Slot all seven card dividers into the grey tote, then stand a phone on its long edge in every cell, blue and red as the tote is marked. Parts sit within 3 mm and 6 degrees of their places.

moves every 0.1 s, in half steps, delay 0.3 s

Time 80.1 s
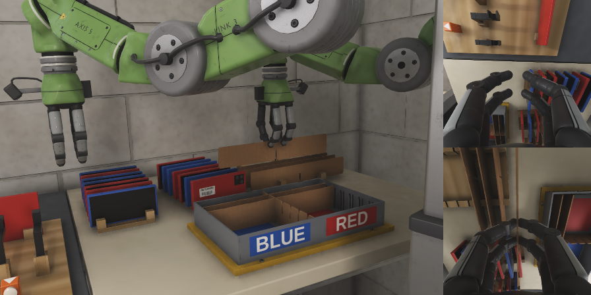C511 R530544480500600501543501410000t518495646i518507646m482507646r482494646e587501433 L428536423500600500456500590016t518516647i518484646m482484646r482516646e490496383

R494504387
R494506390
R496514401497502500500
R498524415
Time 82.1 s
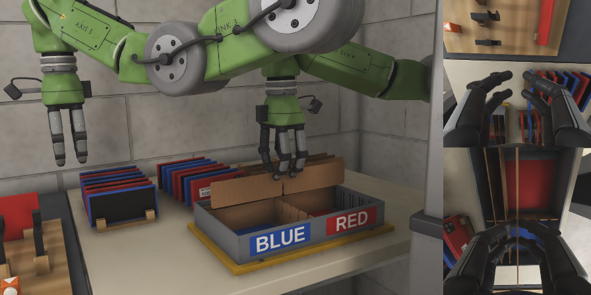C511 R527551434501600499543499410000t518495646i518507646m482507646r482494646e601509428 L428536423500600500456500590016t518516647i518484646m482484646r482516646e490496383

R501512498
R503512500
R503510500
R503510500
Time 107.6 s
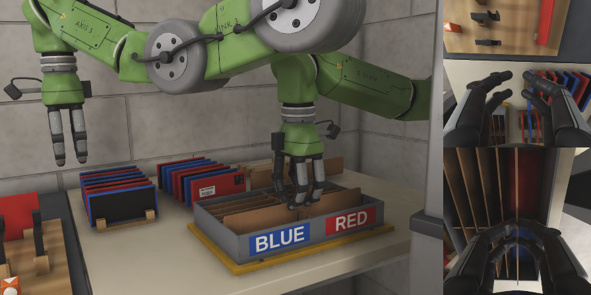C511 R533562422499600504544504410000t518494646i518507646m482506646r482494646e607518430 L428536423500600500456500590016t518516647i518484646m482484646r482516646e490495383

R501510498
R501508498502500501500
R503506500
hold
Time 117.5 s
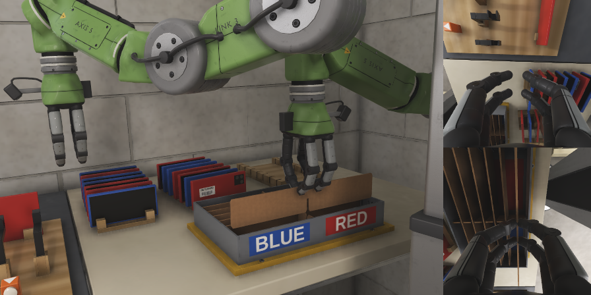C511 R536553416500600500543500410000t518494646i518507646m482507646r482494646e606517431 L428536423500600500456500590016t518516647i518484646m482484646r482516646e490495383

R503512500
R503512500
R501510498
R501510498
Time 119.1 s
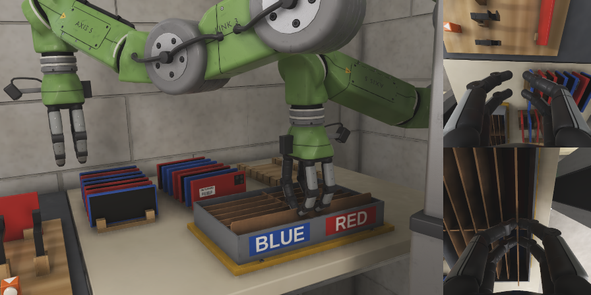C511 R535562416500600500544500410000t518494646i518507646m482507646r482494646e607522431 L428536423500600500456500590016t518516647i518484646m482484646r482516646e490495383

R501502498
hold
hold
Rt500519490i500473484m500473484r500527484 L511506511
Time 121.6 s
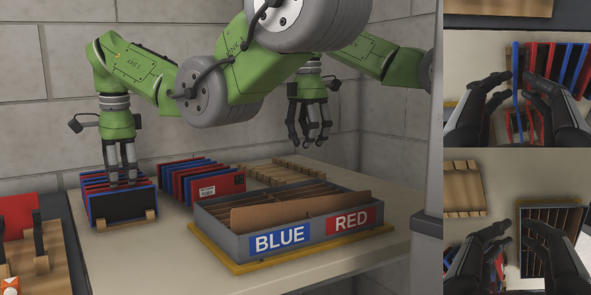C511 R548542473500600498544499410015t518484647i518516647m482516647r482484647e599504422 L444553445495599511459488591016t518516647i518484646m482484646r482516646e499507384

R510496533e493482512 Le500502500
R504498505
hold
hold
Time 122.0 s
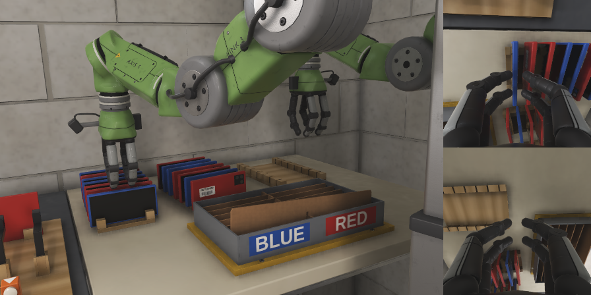C511 R552539494500600499544499410015t518484647i518516647m482516647r482484647e591500432 L444554446495599510459489591016t518516647i518484646m482484646r482516646e499507384

R494502478t500503500i500497500m500497500r500503500
R484504455t500505500i500495500m500495500r500506500
R475506428t500505500i500494500m500495500
R468508407t500505500i500494500m500494500r500506500
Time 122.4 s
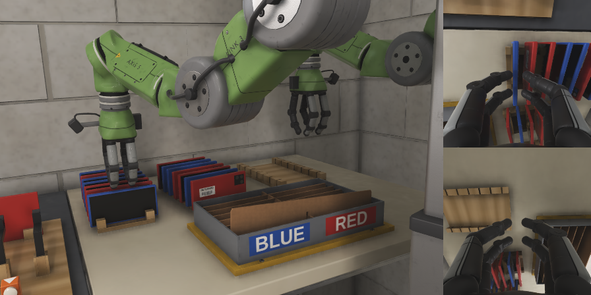C511 R552539494500600500543500410015t518484647i518516647m482516647r482484647e591499430 L444553445495599511459488591016t518516647i518484646m482484646r482516646e499507384

R464508396t500505500i500494500m500494500r500506500
R464510393t500505500i500494500m500494500r500506500
R464510393499502502500t500501500i500498499m500498499r500502499
R462510392499502502500t500507497i500489495m500490495r500510495
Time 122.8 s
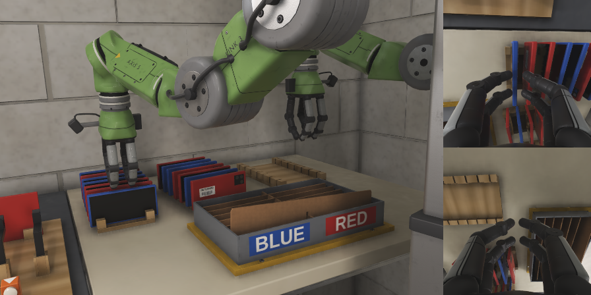C511 R547541478500600501544500410002t518491647i518509647m482510647r482491647e598502423 L444553446495599510459489591016t518516647i518484646m482484646r482516646e499507384

R462510392t500515493i500479489m500479489r500521489
R462510392t500516492i500477488m500477488r500523488
R463510391t500508496i500487494m500487494r500513494
R463510391t500502498i500496498m500496498r500504498
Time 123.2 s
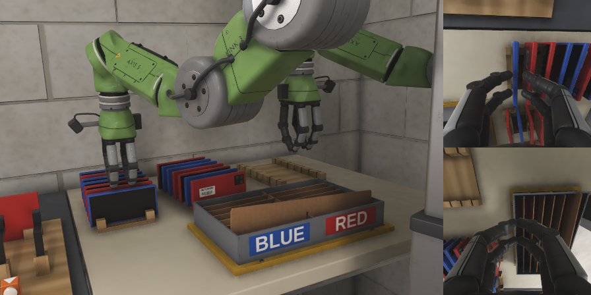C511 R540542458500600501543501410000t518493647i518506647m482507646r482494646e604504422 L444553445495599510459489591016t518516647i518484646m482484646r482516646e499507384

R463514391
R462516395t500502498m500496498r500504498
R466520403i500496498
R471524417m500496498
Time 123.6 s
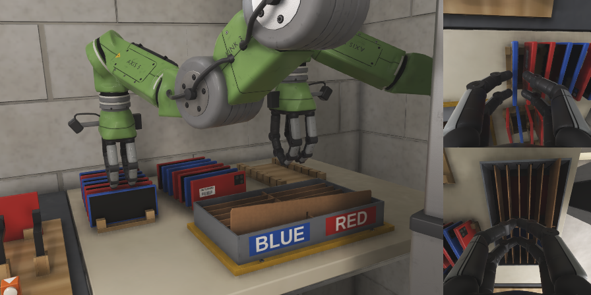C511 R532545436500600502543502410000t518494646i518505646m482506646r482494646e604508427 L444553446495599510459489591016t518516647i518484646m482484646r482516646e499507384

R479522436t500503499
R486516456r500504498
R493508477
hold
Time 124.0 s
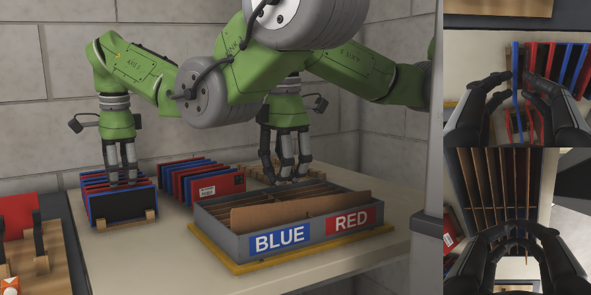C511 R524550415500600502543501410000t518493646i518505646m482507646r482494646e595514429 L444554446495599510459489591016t518516647i518484646m482484646r482516646e499507384

hold
R502498501500500500500
hold
R501500498t500502499
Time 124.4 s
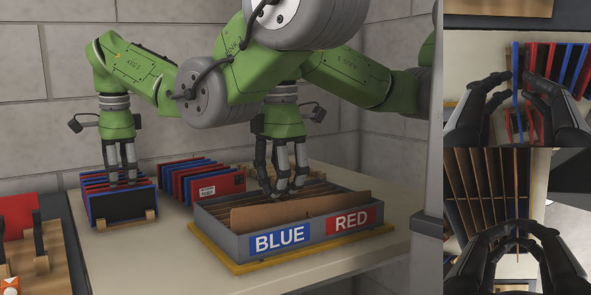C511 R523551410500600501543501410000t518493646i518505646m482507646r482494646e593515428 L444553445495599511459488591016t518516647i518484646m482484646r482516646e499507384

Ri500497498m500496498
hold
Ri500497499
R503504500
R503508500r500503498
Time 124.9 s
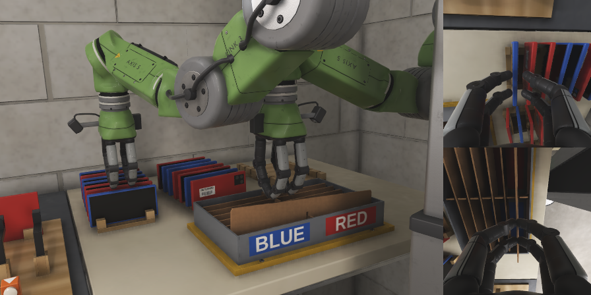C511 R523551411500600501543501410000t518492646i518506646m482507646r482494646e593515428 L444553445495599511459488591016t518516647i518484646m482484646r482516646e499507384

R501510498m500497498
R501512498
R501512498499500502500m500497499
R504510498e504502501
R504510498e506500502
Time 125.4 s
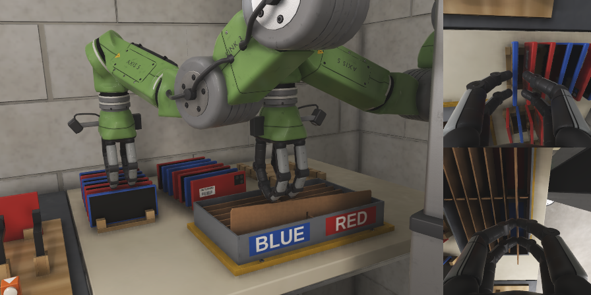C511 R523553411500600501543501410000t518492646i518506646m482506646r482494646e593516428 L444553445495599510459489591016t518516647i518484646m482484646r482516646e499507384

R504512498e504502501
R503514500m500499499e503504500
R500512500t500503499r500501499
R501512498
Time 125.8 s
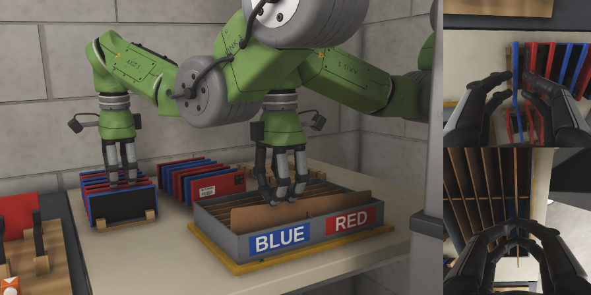C511 R523555410499600500543501410000t518492646i518506646m482506645r482495645e594516429 L444553445495599511459489591016t518516647i518484646m482484646r482516646e499507384

R504510498500500500500m500498499
R504510498
R501510498
R501510498
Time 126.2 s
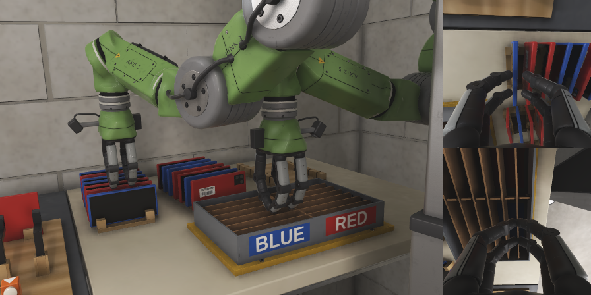C511 R523558411500600500543500410000t518493646i518506646m482507645r482494645e595518429 L444553445495599510459489591016t518516647i518484646m482484646r482516646e499507384

R501510498
R503512500
R501512498
R503510500
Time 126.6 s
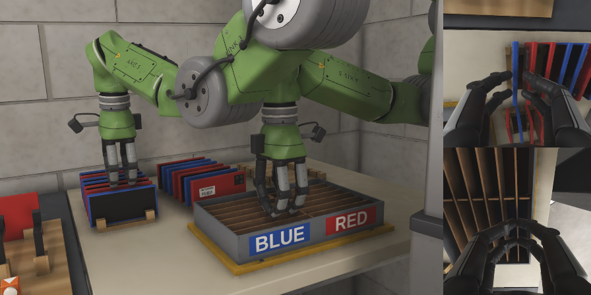C511 R523560410500600500543500410000t518493646i518506646m482507645r482494645e595518429 L444553445495599511459488591016t518516647i518484646m482484646r482516646e499507384

R501506498
hold
Rt500502499
R503500500t500504498i500493497m500493497r500507498
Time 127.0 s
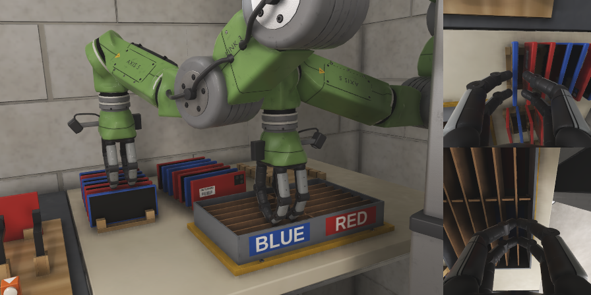C511 R523563410500600500543500410000t518493646i518506646m482507645r482494645e595519429 L444553445495599511459489591016t518516647i518484646m482484646r482516646e499507384

hold
R503484500m500492498r500507498
R503462500t500504499r500507498
R505440514t500505499i500492497m500491497r500508497
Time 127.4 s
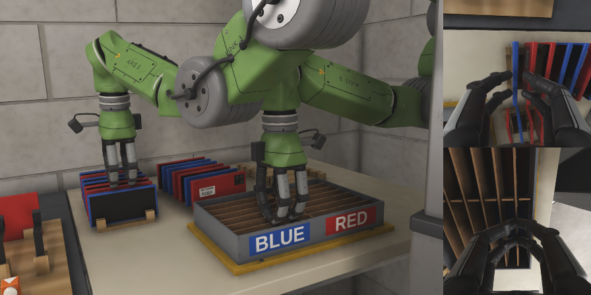C511 R523563410500600500543500410000t518494645i518505646m482507645r482494645e595519429 L444553445495599511459488591016t518516647i518484646m482484646r482516646e499507384

R508428532t500507498i500490496m500490496r500510496
R515438562t500508497i500488495m500488495r500512495
R519460586t500509496i500486493m500487494r500513494
R522478603t500510495i500485492m500485493r500514493
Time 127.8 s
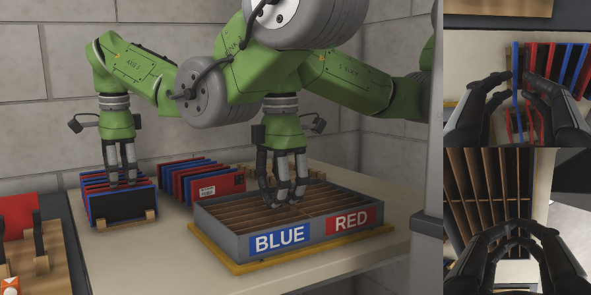C511 R524552414499600500543500410000t518494646i518505647m482506646r482494646e595515429 L444553445495599511459488591016t518516647i518484646m482484646r482516646e499507384

R522484606t500511495i500484492m500484492r500516493
R524484607t500506497i500491496m500491496r500509496
R524484607t500502499i500496498m500496498r500504499
R524486607
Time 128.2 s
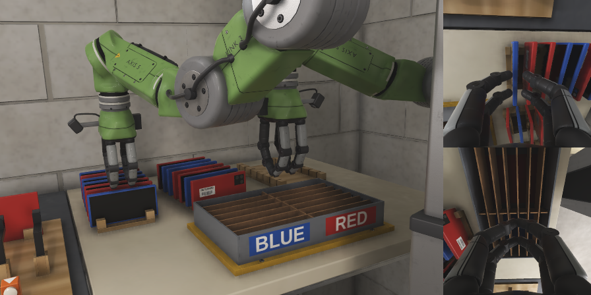C511 R527546433499600499543499410000t518494646i518505646m482506646r482495646e600509428 L444553446495599511459489591016t518516647i518484646m482484646r482516646e499507384

R525486605m500496498r500503498
R528486605t500502499
R529486606
R532486606t500502498i500496498
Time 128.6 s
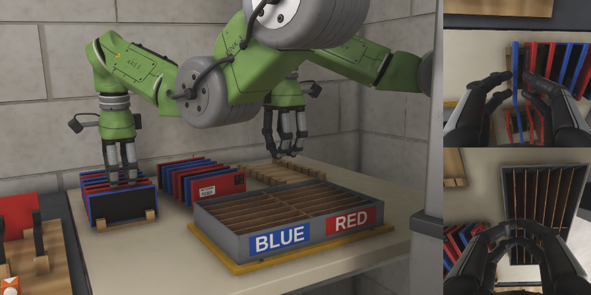C511 R531543453499600499543499410000t518493646i518506647m482507647r482494646e599506426 L444553445495599511459488591016t518516647i518484646m482484646r482516646e499507384

R533486604
R536488604
R540490602
R544490600e475474542 Le500502500
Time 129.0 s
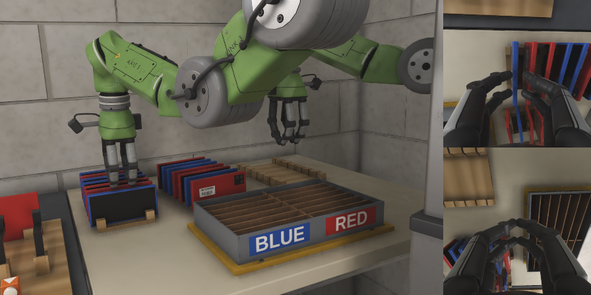C511 R538540477499600499543499410000t518493646i518506646m482507646r482494646e592501429 L444553446495599511459488591016t518516647i518484646m482484646r482516646e499507384

R547490600e479476547 Le499504502
R548492601
R550494599
R549492594
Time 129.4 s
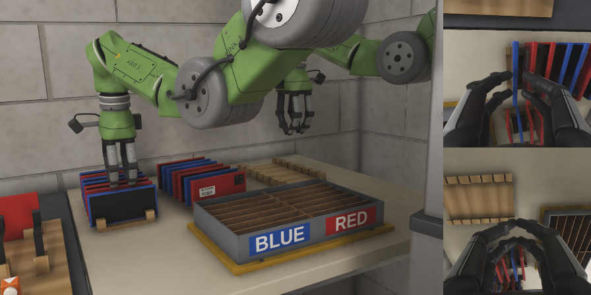C511 R546538499499600499543499410000t518493646i518506646m482507646r482494646e587497437 L444553446495599511459488591016t518516647i518484646m482484646r482516646e499507384

R547492587501500498500
R538494572
R528494555t500502499m500497498
R518496532
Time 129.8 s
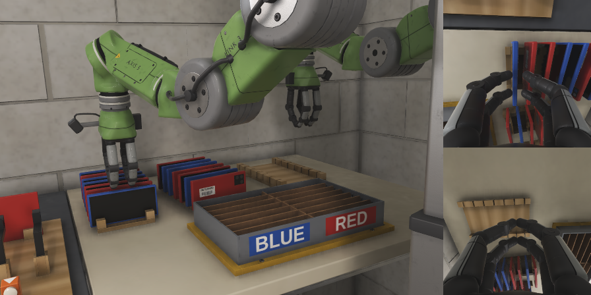C511 R555537518500600499543499410000t518493646i518506646m482507646r482494646e584494450 L444553446495599511459488591016t518516647i518484646m482484646r482516646e499508384

hold
R504498498503500500500
R501498496
hold
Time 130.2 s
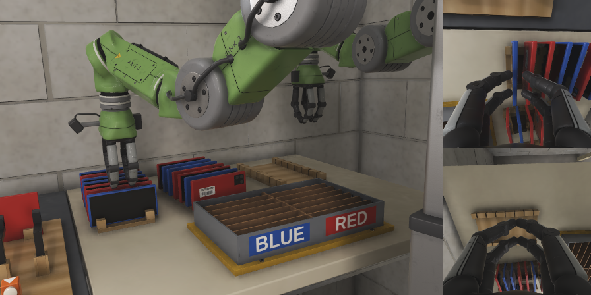C511 R559537526500600499543499410000t518492646i518505646m482507646r482494646e583493456 L444553446495599510459489591016t518516647i518484646m482484646r482516646e499508384

hold
hold
R500500500
hold
hold
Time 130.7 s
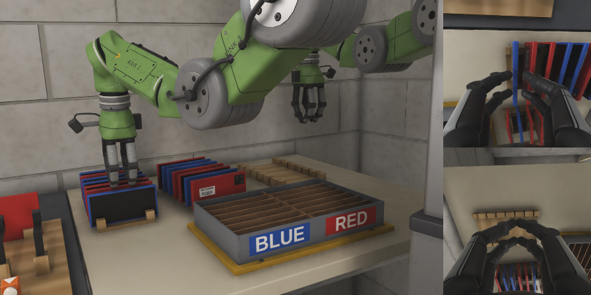C511 R559536526500600500543500410000t518492646i518505646m482507646r482494646e584493456 L444553446495599510459489591016t518516647i518484646m482484646r482516646e499508384

L502512497500498500500
L504524495
L501526496
L500522497
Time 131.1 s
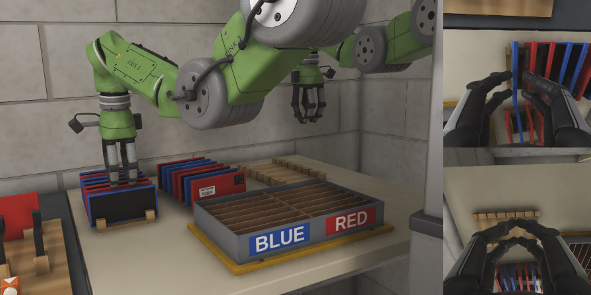C511 R559537526500600500543500410000t518492646i518505646m482507646r482494646e583493456 L444554446495599511459488591016t518516647i518484646m482484646r482516646e499508384

L501516498
L501510498
hold
hold
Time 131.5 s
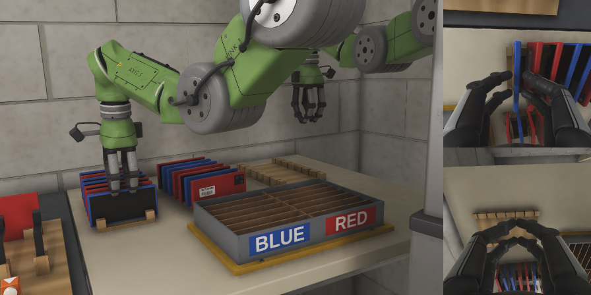C511 R559537526500600500543500410000t518492646i518505646m482507646r482494646e583493456 L444558445495599510459489590016t518516647i518484646m482484646r482516646e500509384

hold
Lt500495500i500504500m500504500r500496500
hold
Lt500495500i500504500m500504500r500496500
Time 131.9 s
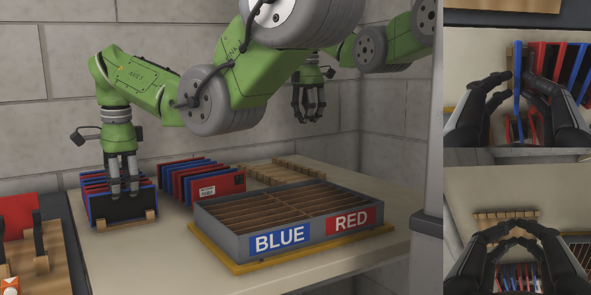C511 R559537526500600500543500410000t518492646i518505646m482507646r482494646e583493456 L444560445495599510459489590016t518516647i518484646m482484646r482516646e500510383

Lt500495500i500504500m500504500r500496500
Lt500500499i500499500m500499500r500495500
Lt500495497i500507497m500507497r500494497
Lt500487494i500519491m500519491r500483492
Lt500480490i500530483m500530483r500473484
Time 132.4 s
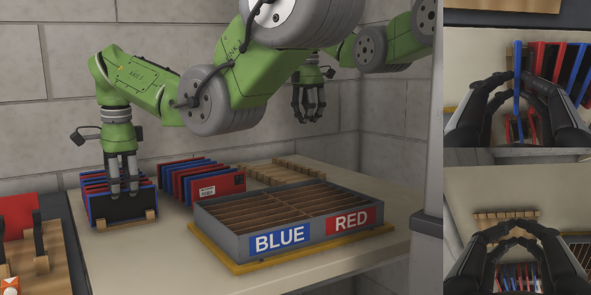C511 R559537526500600500543500410000t518492646i518505646m482507646r482494646e583493456 L444560445495599510459489590008t518511647i518487647m482487647r482512647e500510383

Lt500479489i500531482m500531482r500471483
hold
L501490498m500529483
L501472498
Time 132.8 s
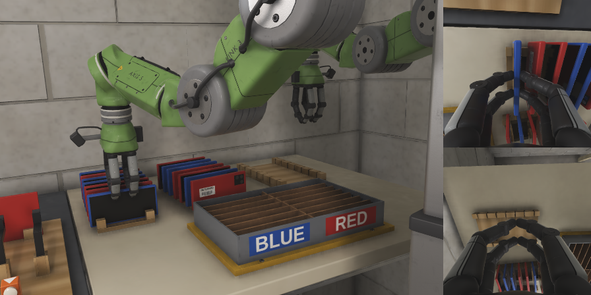C511 R559537526500600500543500410000t518492646i518505646m482507646r482494646e583493456 L444560445495599510459489590004t518510646i518489646m482489646r482510646e500510383

L501446498
L501418498
L520412497
L552428495498500499500
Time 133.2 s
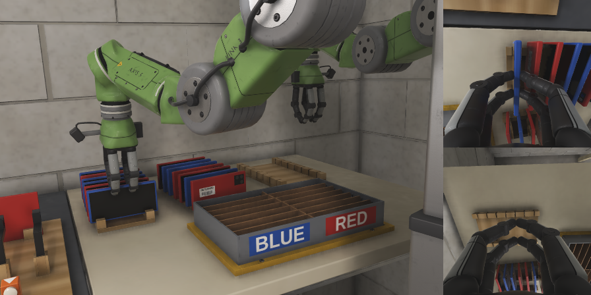C511 R559537526500600500543500410000t518492646i518505646m482507646r482494646e583493456 L445555445495599510459489590004t518510646i518489646m482489646r482510646e500508384

Rr500503498 L584456489
L604478490
Rr500503499 L614494490497498498500
Rr500503499 L617500489
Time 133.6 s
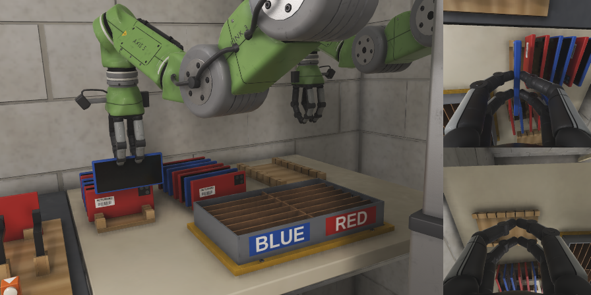C511 R559537526500600500543500410000t518492646i518505646m482507646r482494646e583493456 L451541445495599510459489590004t518510646i518489646m482489646r482510646e501503383

L616502491
L614502490498500496500
L610504489
L601508490497500498500
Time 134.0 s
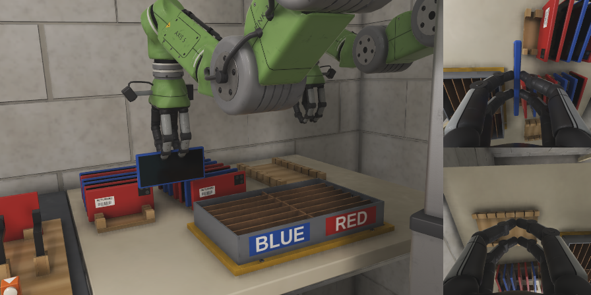C511 R559537526500600500543500410000t518492646i518505646m482507646r482494646e583493456 L478540443495599509458490590004t518510646i518489646m482489646r482510646e513502372

L582510492
L561508494
L538506494
L516502495500500497500
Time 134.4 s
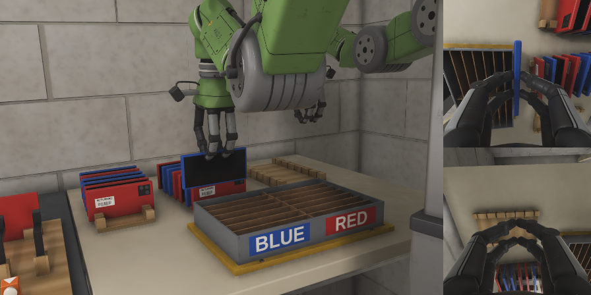C511 R559537526500600500543500410000t518492646i518505646m482507646r482494646e583493456 L496541442495600508457491590004t518510646i518489646m482489646r482510646e516501366

hold
hold
L501498498
hold
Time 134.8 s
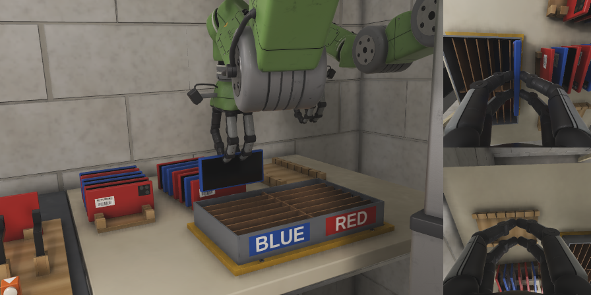C511 R559537526500600500543500410000t518492646i518505646m482507646r482494646e583493456 L503542441496600507457492590004t518510646i518489646m482489646r482510646e516500363

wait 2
L498510499
L496524499
L497538498
L500546497502498501500
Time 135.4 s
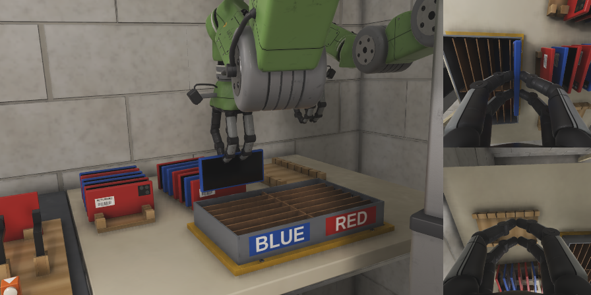C511 R559537526500600500543500410000t518492646i518505646m482507646r482494646e583493456 L503542441497600507457492590004t518510646i518489646m482489646r482510646e516500363

L500552497
L501550496504500501500
L501542496
Rm500496499 L501532496
